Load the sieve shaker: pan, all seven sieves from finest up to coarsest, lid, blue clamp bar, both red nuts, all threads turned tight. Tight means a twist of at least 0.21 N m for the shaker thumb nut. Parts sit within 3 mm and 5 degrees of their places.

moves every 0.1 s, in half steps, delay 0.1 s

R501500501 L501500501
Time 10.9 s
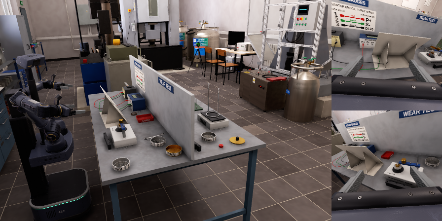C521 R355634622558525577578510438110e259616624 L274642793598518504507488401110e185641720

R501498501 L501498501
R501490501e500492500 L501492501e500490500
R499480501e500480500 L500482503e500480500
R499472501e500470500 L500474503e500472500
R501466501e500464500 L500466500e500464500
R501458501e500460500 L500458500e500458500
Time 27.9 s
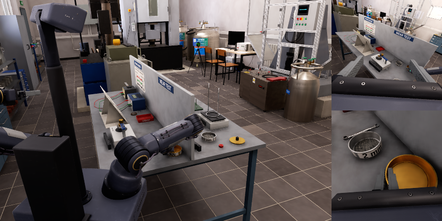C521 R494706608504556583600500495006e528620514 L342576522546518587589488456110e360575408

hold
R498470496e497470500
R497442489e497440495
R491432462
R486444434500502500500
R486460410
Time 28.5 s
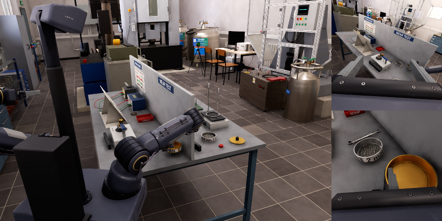C521 R493695602504556583600500495006e530608510 L342576523546518587589488456110e360575408

R493476397501502499500
R514474397501502499500
R536464403
R553456416
R562452424e516434399
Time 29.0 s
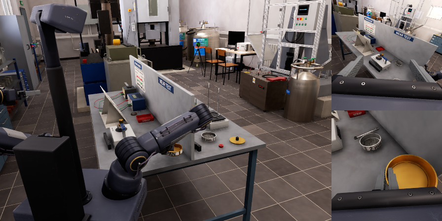C521 R497686576506556583600500493006e538597490 L342576522546518587589488455110e360575408

R567450425500500500500e505430392
R565448427
R564448426
R560452427
R546462442
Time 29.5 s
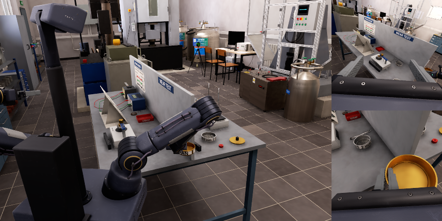C521 R515673556506556583600500493006e536580459 L342576522546518587589488455110e360575408

R536470457
R519484479
R505496494500502500500
hold
R499498501
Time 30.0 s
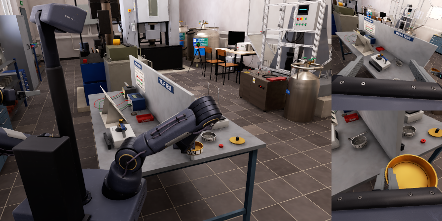C521 R521668548506556583600500492006e533578450 L342576522546518587589488456110e360575408

R499498501
B500498501
B499494502
B499490504
B498486505
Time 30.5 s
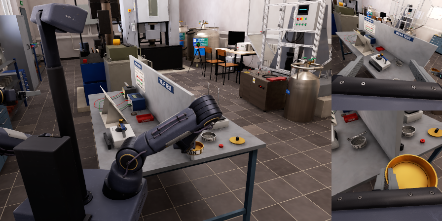C521 R522668549506556583600500493006e536578450 L344576521546518587589488456110e362575407

B498481507
B498476509
B497473510
B497469511
B496466512
